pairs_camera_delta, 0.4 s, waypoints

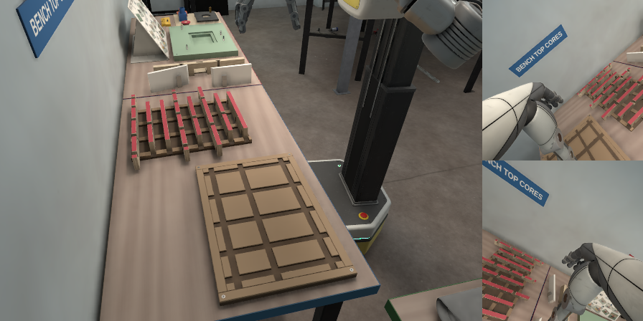R -90 -644 1067, 1 78 63, -100 6 -6, 104, tips 9 -10 133, 25 112 135, 7 113 135, -11 113 131. L 63 -309 763, 1 78 63, 100 -6 6, 104, tips 9 10 133, 25 -112 135, 7 -113 135, -11 -113 131. Base. Camera 1526, -1 -78 -63

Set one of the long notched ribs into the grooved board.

R: position x=+0 y=-3 z=+3 rotation rx=-0.1 ry=+0.0 rz=+0.0 | L: position x=+0 y=-3 z=+0 rotation rx=+0.0 ry=+0.0 rz=+0.0 | base forward=+3 left=+42 turn_left=-1.8
